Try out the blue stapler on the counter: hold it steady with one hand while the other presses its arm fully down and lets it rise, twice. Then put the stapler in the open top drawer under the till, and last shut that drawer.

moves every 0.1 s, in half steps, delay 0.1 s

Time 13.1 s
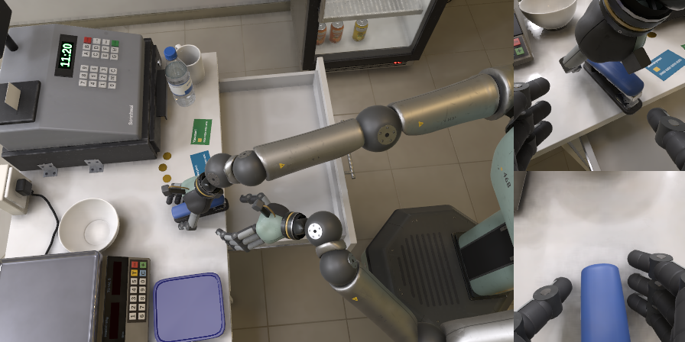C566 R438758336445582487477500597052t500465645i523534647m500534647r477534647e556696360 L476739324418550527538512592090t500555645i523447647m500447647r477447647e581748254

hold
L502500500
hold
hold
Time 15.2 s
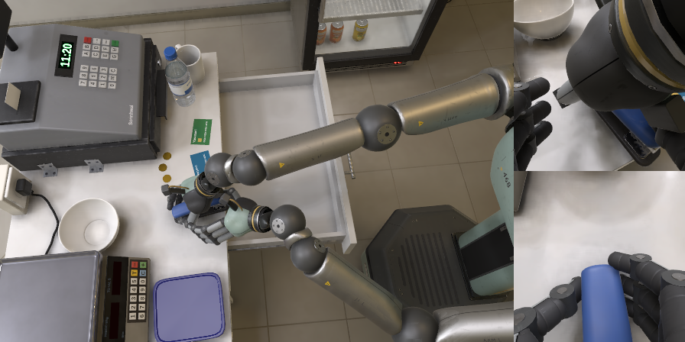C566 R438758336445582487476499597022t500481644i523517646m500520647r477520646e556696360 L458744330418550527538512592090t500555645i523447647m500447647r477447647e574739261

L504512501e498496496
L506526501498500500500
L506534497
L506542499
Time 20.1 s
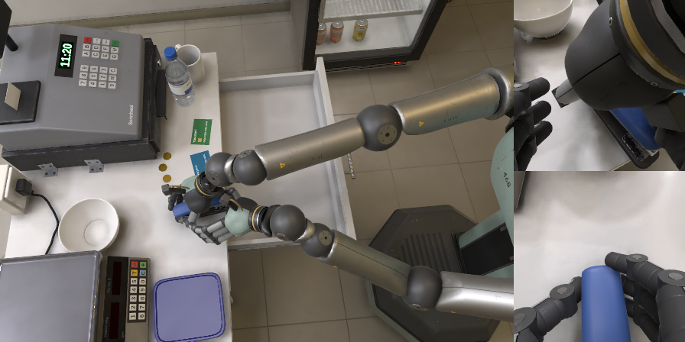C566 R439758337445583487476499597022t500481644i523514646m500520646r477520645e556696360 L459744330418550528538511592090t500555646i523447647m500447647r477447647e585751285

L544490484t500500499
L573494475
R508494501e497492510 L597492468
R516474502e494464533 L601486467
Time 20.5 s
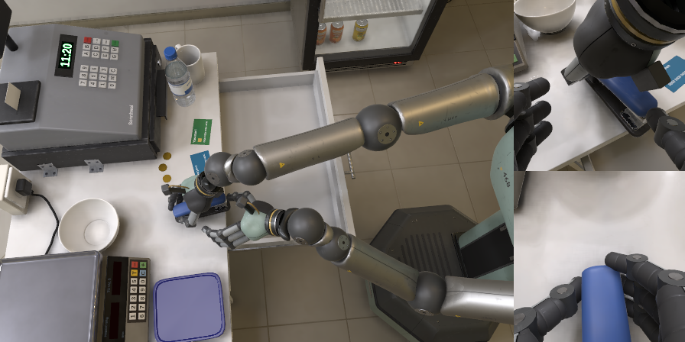C566 R439758337445583487476499597022t500481644i523514646m500520646r477520645e556695360 L470741326418550527538513592089t500554645i523447647m500447647r477447647e590757283

R527458505e492440564 L599480468
R544450511500502502500e490438594 L587478471
R557446517e495446603 L579478474
R567456522502500500500e502460598 L577478474
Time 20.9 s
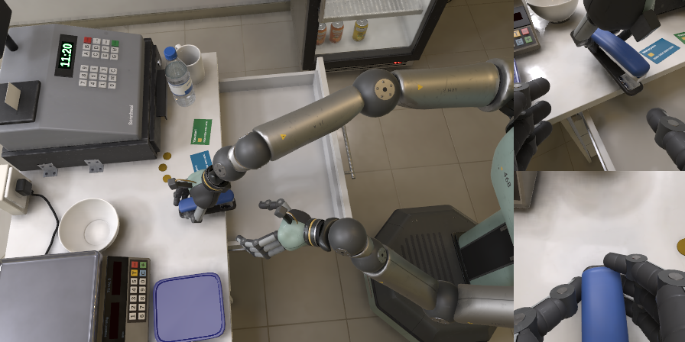C566 R445750338444582488478499597022t500481644i523513645m500521646r477519646e554684374 L490738319418550527538513592089t500554645i523447647m500447647r477447647e602767280

R580480526504500500500 L581476472
R593496531506502497500 L589474467
R599500536506504497500t500528487i500492497m500476489r500484494 L595472466e542520501
R601502536506504497500 L593472466e538518495
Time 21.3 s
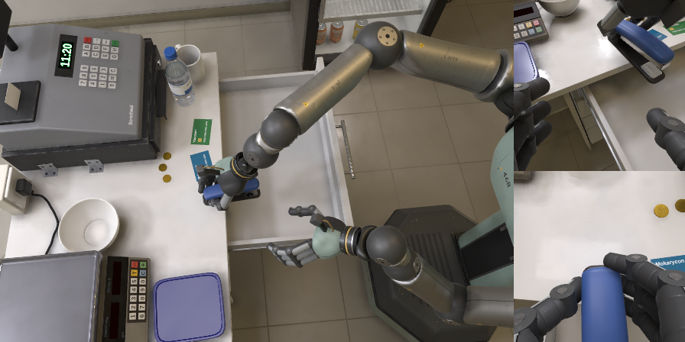C566 R463746344444583491479497598022t500481644i523513645m500521646r477519646e556676398 L509733313418550527538513592089t500554645i523447647m500447647r477447647e610773279

R601504538506504497500 L579476472e528514497
R599510536505504495500 L562482478e520510498
R595524534505504495500 L544486484e514506500
R585546532506502497500 L531492488e510504501
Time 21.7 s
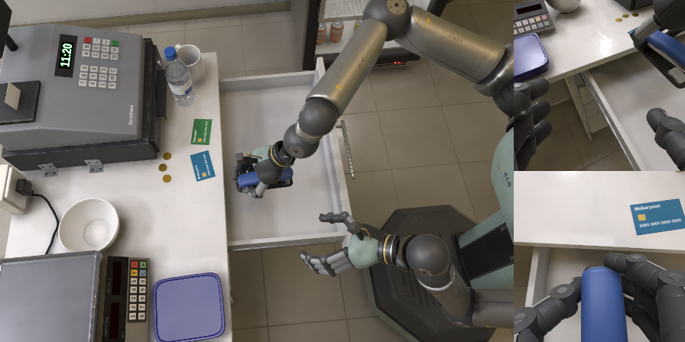C566 R486748353445583496482493598021t500481644i523513645m500520646r477519646e563673417 L525728308418550527538513592089t500554645i523447647m500447647r477447647e618776278

R563574522506502497500 L515496494e504502501
R542594513 L506498497e500500502
R521602503 L500500498502500500500e498500502
R508600499e488564498 Le498500502
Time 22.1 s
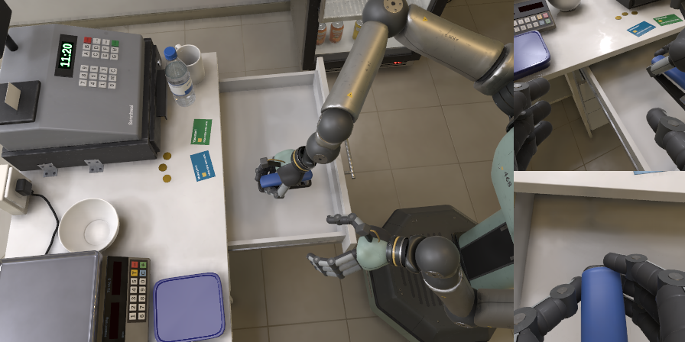C566 R496764357445584498483491598021t500481644i523513645m500520646r477519646e563678421 L527728307418550527538513592089t500554645i523447647m500447647r477447647e618777277

R502586498500500498500i500493498
R504574498
R504554498
R504540498
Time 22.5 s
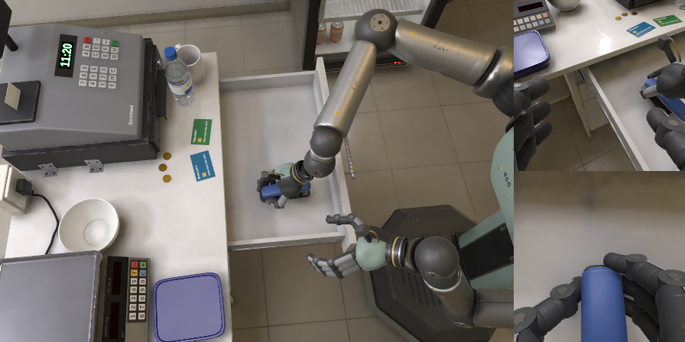C566 R496783357446584499483491598022t500481644i523513646m500521646r477519646e561692420 L527728307418550527538512592089t500554645i523447647m500447647r477447647e618777277

R502526498
R502516500t500527487
R504508500
hold
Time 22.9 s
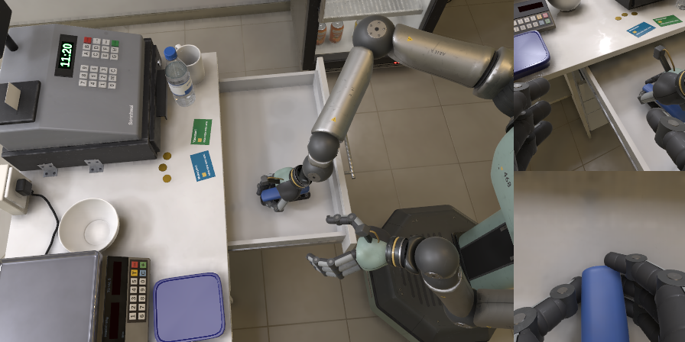C566 R496787357446584499483491598022t500481644i523514647m500521646r477519645e560694420 L527728307418550527538512592089t500554645i523447647m500447647r477447647e618777277

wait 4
L502498498
hold
hold
R502496500500500500500
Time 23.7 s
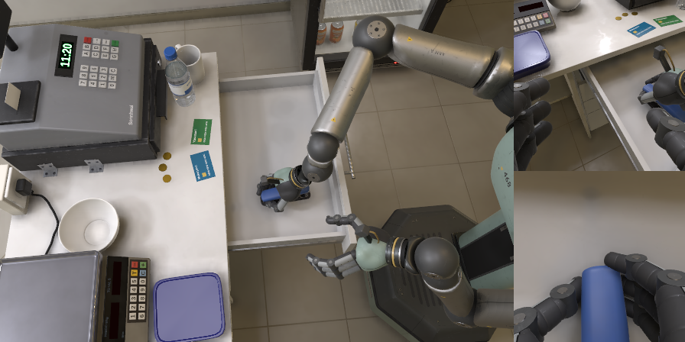C566 R496787357447585499483491598022t500481644i523514647m500521646r477520645e560694419 L527728307418550527538512592089t500554645i523447647m500447647r477447647e618777278

hold
Ri500491496
hold
hold
R502496500500500500500
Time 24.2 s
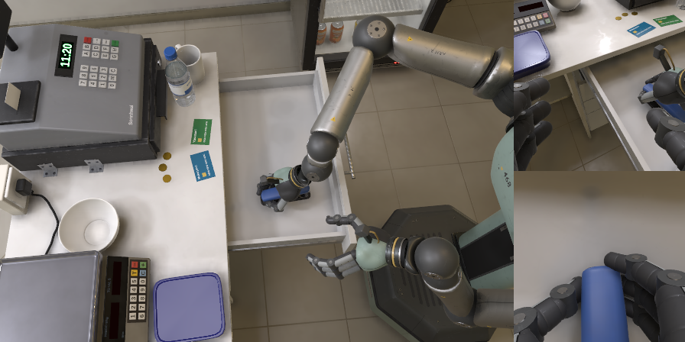C566 R496787357447585499483491598022t500481644i523514646m500521646r477519645e560694419 L527728307418550527538512592089t500554645i523447647m500447647r477447647e618777278

hold
R502498498
hold
R502500498t500517493i500495498m500485494r500490497
R504502500500500504500t500503499i500499499m500497499r500498499
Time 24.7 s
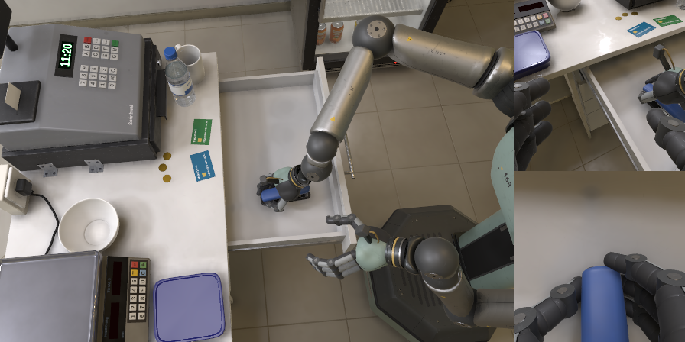C566 R496787357448585499483491598022t500481644i523513646m500521646r477519646e560693419 L527728307418550527538512592089t500554645i523447647m500447647r477447647e618777278

R504502500499500506500t500499500i500501500m500501500r500501500
R504502500
Rt500499500i500501500
Rt500499500m500500499r500501501
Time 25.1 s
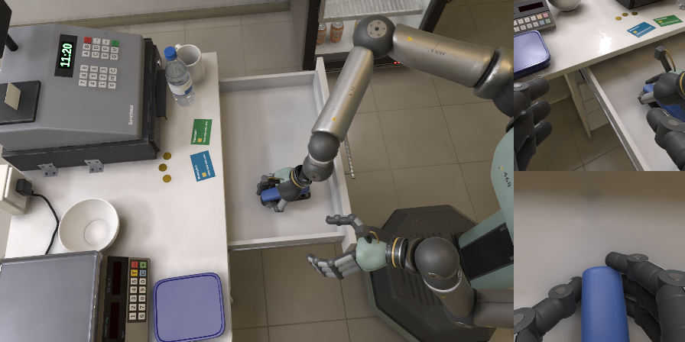C566 R496787357446584498483491598026t500479644i523515647m500523646r477521645e560694420 L527728307418550527538512592089t500554645i523447647m500447647r477447647e618777278

Rt500496500i500505500m500503500r500504501
Rt500491500i500513500m500508500r500510501
Rt500487500i500519499m500513500r500515500
Ri500521498m500510500r500514500
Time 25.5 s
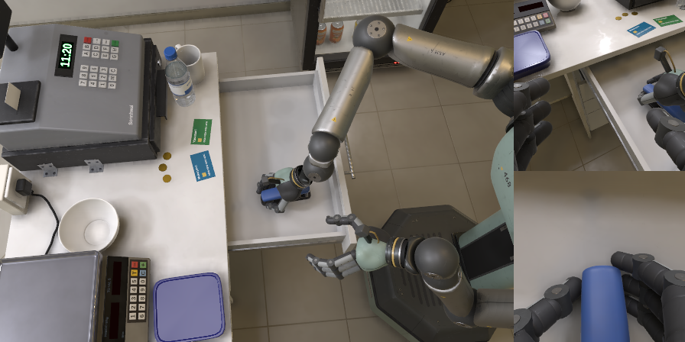C566 R496788357446584498483491598035t500474644i523522647m500527646r477527646e560694420 L527728307418550527538512592089t500554645i523447647m500447647r477447647e618777278

Ri500510499m500505500r500506500
Ri500502500m500500501r500500501
Ri500497501r500497500
hold
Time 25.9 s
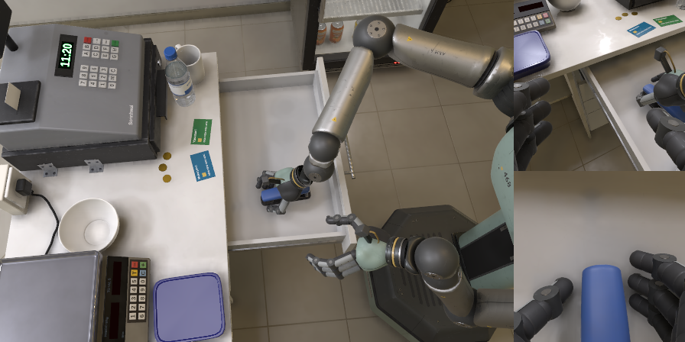C566 R496788357446584498483491598051t500466644i523535646m500534647r477535647e560694420 L527728307418550527538512592089t500554645i523447647m500447647r477447647e618777278

Rm500499500
Rr500499500
R502496500
hold
hold
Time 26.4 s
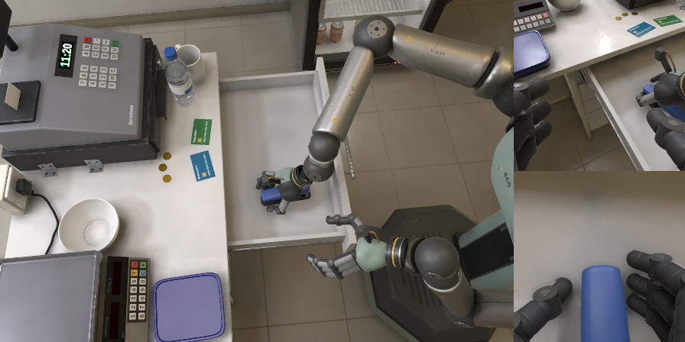C566 R496788357446584498483491598050t500465644i523533646m500533647r477533646e560694420 L527728307418550527538512592089t500554645i523447647m500447647r477447647e618777278

hold
R502492498
R502478498
R502460502
R505442509498502502500
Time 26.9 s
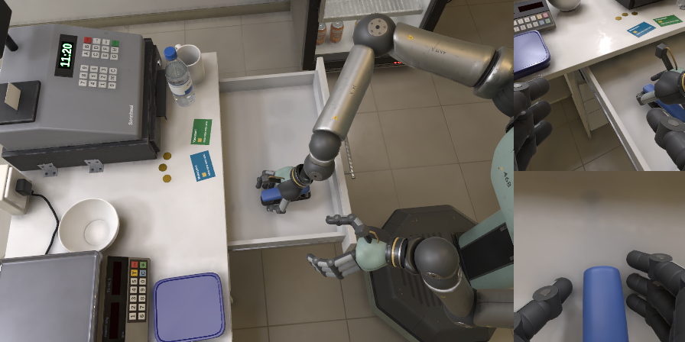C566 R496783357446584498483491598050t500465644i523533646m500533647r477533646e561692421 L527728307418550527538512592089t500554645i523447647m500447647r477447647e618777278

R511428523496506502500
R522424544493508505500
R530424561487512510500
R535426570485514512500
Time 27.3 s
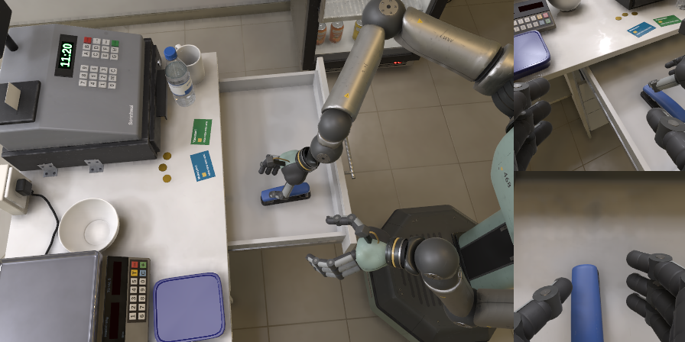C566 R499770364443582497488496599050t500465644i523533646m500533647r477533646e565687428 L527728307418550527538512592089t500554645i523447647m500447647r477447647e619777278

R539436574485514510500
R546452575485512510500
R556468580485512510500
R564486579487512510500
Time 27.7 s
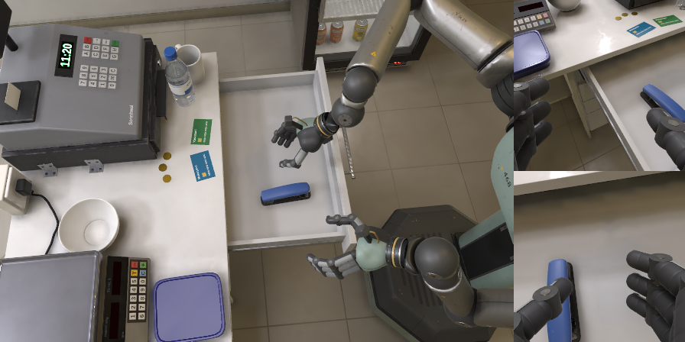C566 R508757380436576493498507600050t500465644i523533646m500533647r477533646e582685448 L527728307418550527538512592089t500554645i523447647m500447647r477447647e619777278

R570498580487512510500
R570504576487512510500
R572504578487512510500
R572504576487510508500
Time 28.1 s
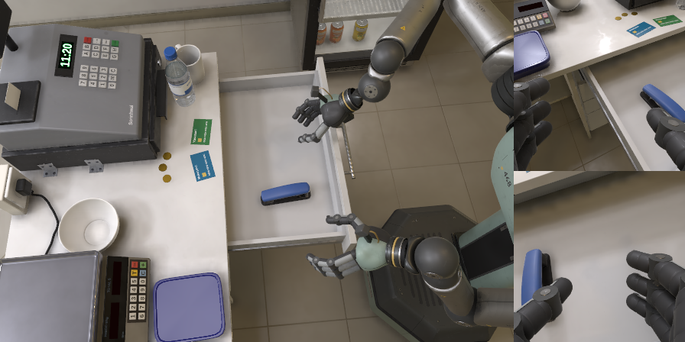C566 R525757400429570492507518598050t500465644i523533646m500533647r477533646e616695468 L527728307418550527538512592089t500554645i523447647m500447647r477447647e619777278

R570504576487510508500
R572504578487512508500e676546506
R570504576487512510500
R570506576487510510500
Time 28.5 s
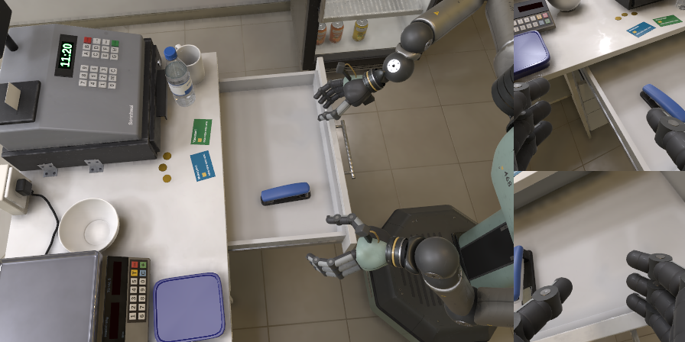C566 R538758415425565492513527595050t500465644i523533646m500533647r477533646e644701471 L527728307418550527538512592089t500554645i523447647m500447647r477447647e619777278

R572506580487510508500e665534447 L502498498
R572506580487512510500e653530433
R563518571487512510500e616524431
R549548556489508505500e577502452
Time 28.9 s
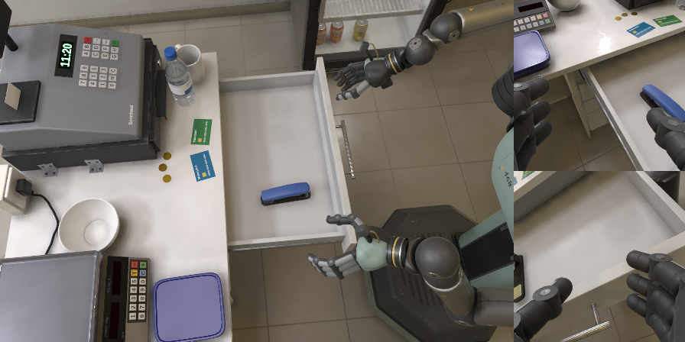C566 R555760434419558493520539590050t500465644i523533646m500533647r477533646e686710456 L527728307418550527538512592089t500554645i523447647m500447647r477447647e618777278

R529570535493504505500e524478485
R510578515e488470514
R498576502e454462536
R494570497e418444553 L502498498
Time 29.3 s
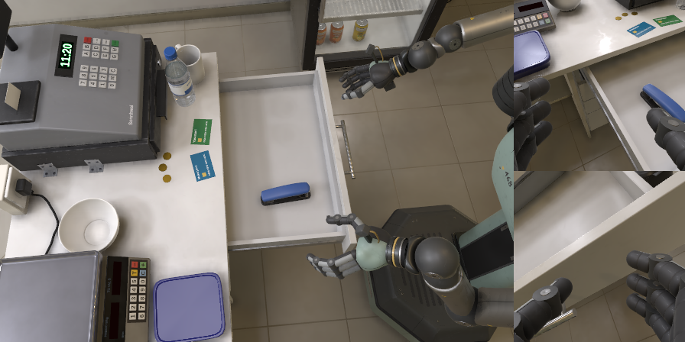C566 R558776439418556492520542589050t500465644i523533646m500533647r477533646e685704458 L527728307418550527538512592089t500554645i523447647m500447647r477447647e619777278

R496566497e400440555
R498556496e406462542
R498540496e431486527
R500524496e456496516
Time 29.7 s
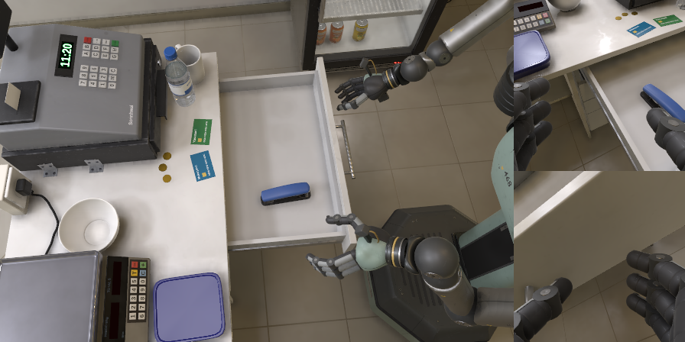C566 R557788439418557493521541589050t500465644i523533646m500533647r477533646e669696466 L527728307418550527538512592089t500554645i523447647m500447647r477447647e618777278

hold
hold
hold
hold
hold
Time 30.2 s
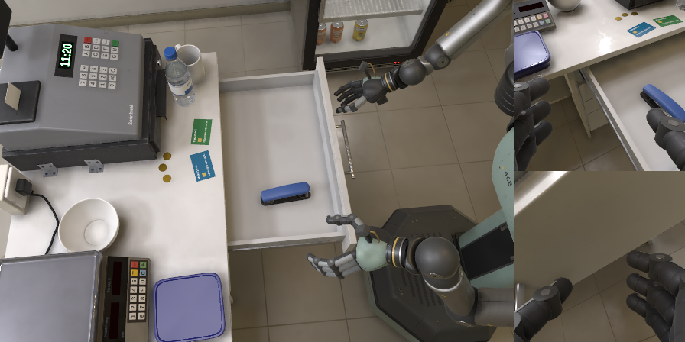C566 R557790438418556493521541589050t500465644i523533646m500533647r477533646e664696467 L527728307418550527538512592089t500554645i523447647m500447647r477447647e619777278

hold
R500498498
hold
R500498498
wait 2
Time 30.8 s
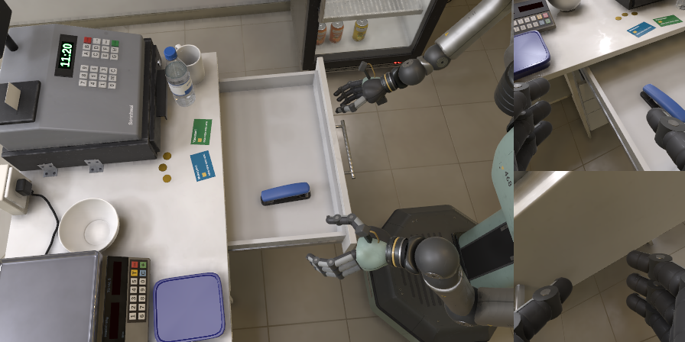C566 R557790438418556493521541589050t500465644i523533646m500533647r477533646e664696468 L527728307418550527538512592089t500554645i523447647m500447647r477447647e619777278

R484496498500502502500e479500509
R467496496500504504500e453500514
R455498494500504504500e437500514
R451500492500506504500e429504515
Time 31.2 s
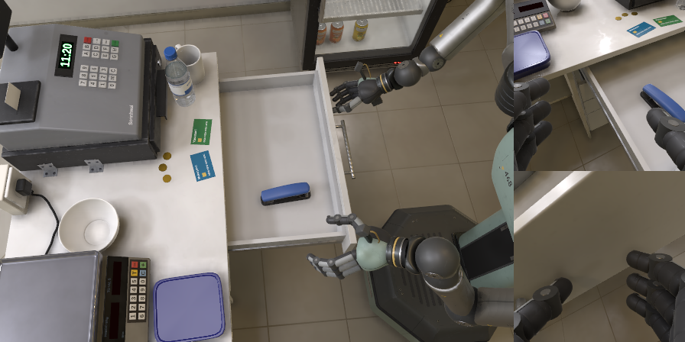C566 R552790438417555494522542588050t500465644i523533646m500533647r477533646e659696469 L527728307418550527538512592089t500554645i523447647m500447647r477447647e618777278

R433496492501508508500t500499501e417510510
R416496492501508508500e408516509
R404494492501510510500
R396494491501512512500t500498501
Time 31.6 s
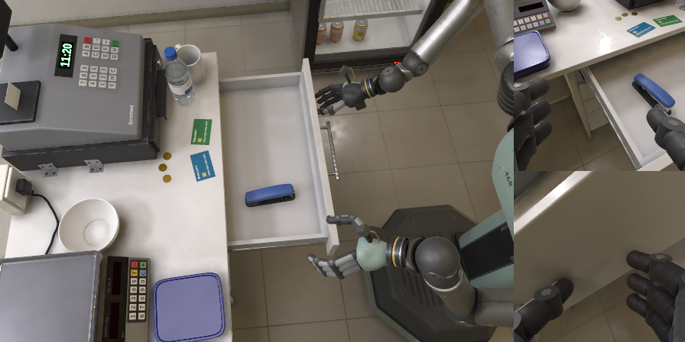C566 R535790436414550499524542587049t500467644i523533646m500533647r477533646e637699471 L527728307418550527538512592089t500554645i523447647m500447647r477447647e619777278

R392492489501512512500t500498501
R392492489501512512500t500497501
R394492491499510510500
R394492491499510510500t500496501
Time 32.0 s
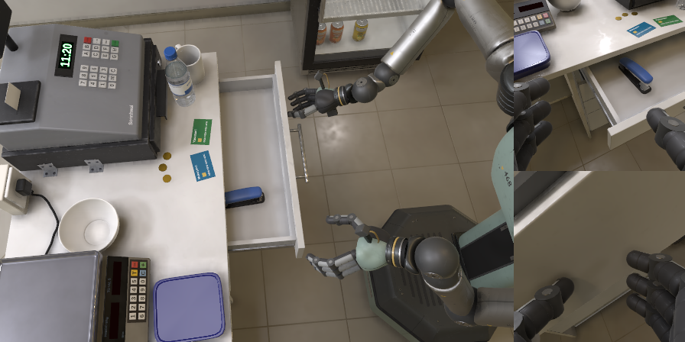C566 R512790434410544505526544586049t500467645i523533646m500533647r477533646e618706468 L527728307418550527538512592089t500554645i523447647m500447647r477447647e618777278

R394492491501512512500
R392492489501512512500
R394492489501512510500t500496501
R394492489501512510500t500495501e415524452
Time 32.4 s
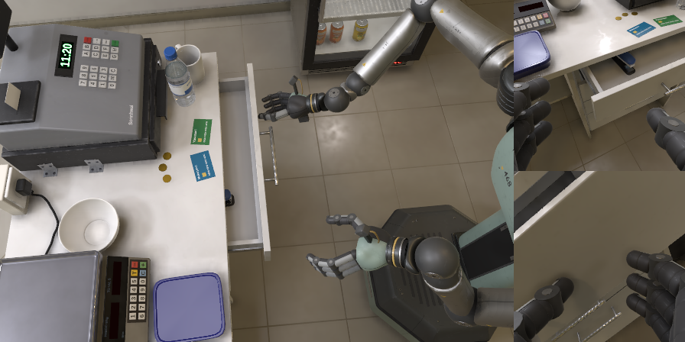C566 R493790433408537511529545584049t500467645i523533646m500533647r477533646e605711463 L527728307418550527538512592089t500554645i523447647m500447647r477447647e619777278

R396494491501512510500
R396494491501510510500
R406492492501510510500
R424494491501508508500
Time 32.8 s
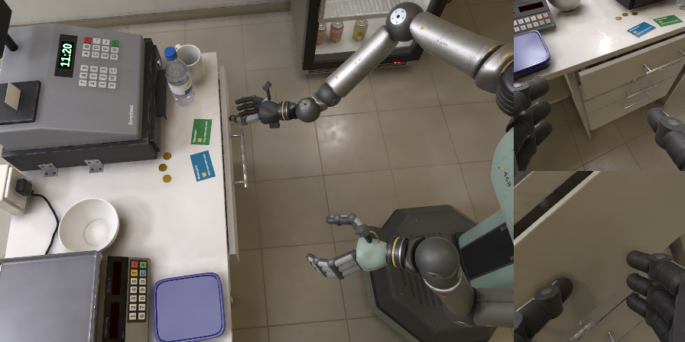C566 R470789431406530518531547583050t500466645i523533646m500533647r477533646e589716452 L527728307418550527538512592089t500554645i523447647m500447647r477447647e618777278

R443496493501506506500t500496501
R457496495500506504500
R467496496
R475496497500504502500
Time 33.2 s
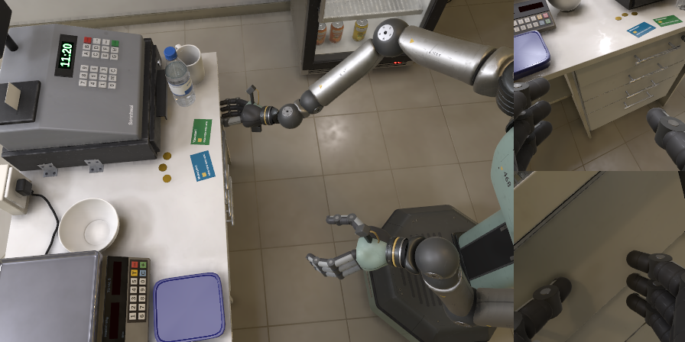C566 R458789430406525523533548581052t500464646i523533646m500533647r477533646e580721443 L527728307418550527538512592089t500554645i523447647m500447647r477447647e618777278

R484498498t500501499
R488498498t500502499
Rt500502499
R492498501500502500500
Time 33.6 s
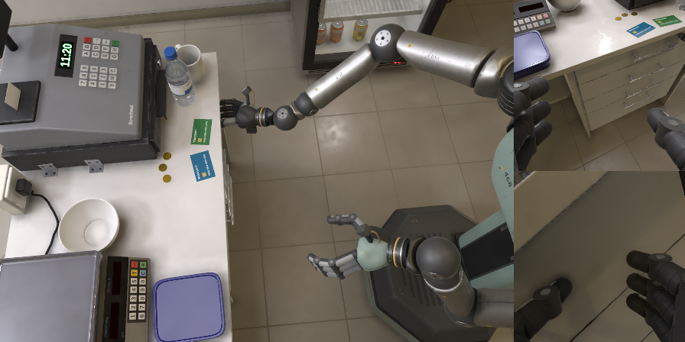C566 R455789429406524523533549581050t500465645i523533646m500533647r477533646e578722440 L528727307418550527538512592089t500554645i523447647m500447647r477447647e618777278

hold
Rt500499501
R499498504t500496501i500502500m500502500r500502500
R519492506t500491502i500505500m500505500r500505500
R545482506t500486501i500508500m500508500r500509500
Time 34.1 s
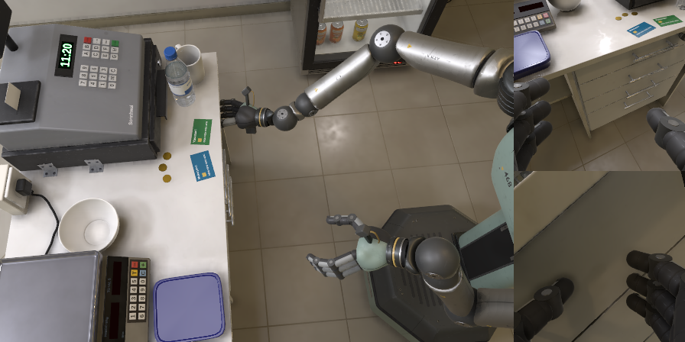C566 R455789429406524523532549581049t500467644i523533646m500533647r477533646e578723439 L527728307418550527538512592089t500554645i523447647m500447647r477447647e618777278

R577472506t500487500i500511500m500511500r500511500
R596464506t500492500
R587470505
R569476503t500499500e536476534
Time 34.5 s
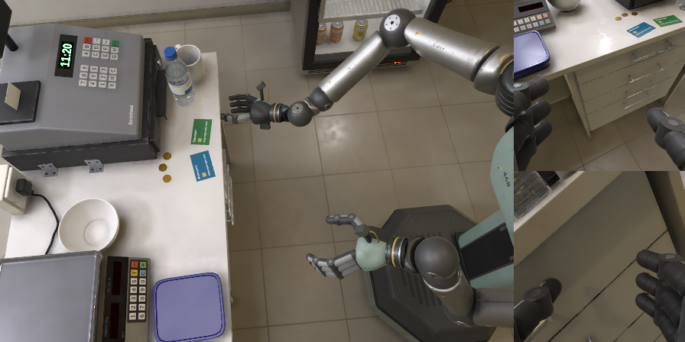C566 R469784431406525524534549581072t500454645i523543647m500543647r477543646e587717450 L527728307418550527538512592089t500554645i523447647m500447647r477447647e618777278

R549484502
R534486502
R520492500
R508496499
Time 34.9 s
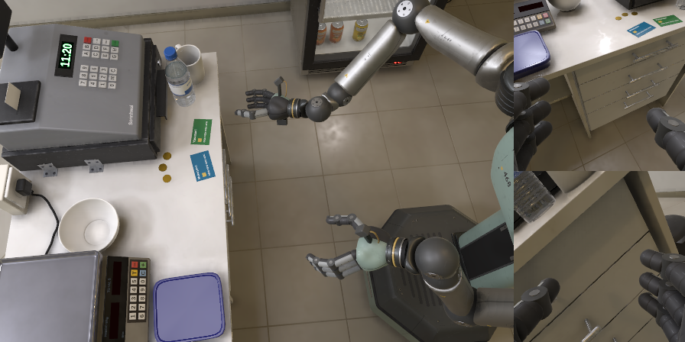C566 R481780432406525524534549580074t500453645i523545646m500545647r477545646e594713456 L527728307418550527538512592089t500554645i523447647m500447647r477447647e618777278

hold
hold
hold
hold
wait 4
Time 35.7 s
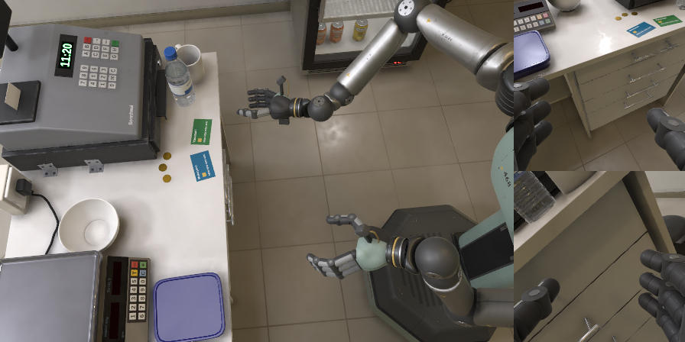C566 R482780432406525524534549581074t500453645i523545646m500545647r477545646e594713456 L527728307418550527538512592089t500554645i523447647m500447647r477447647e618777278

done
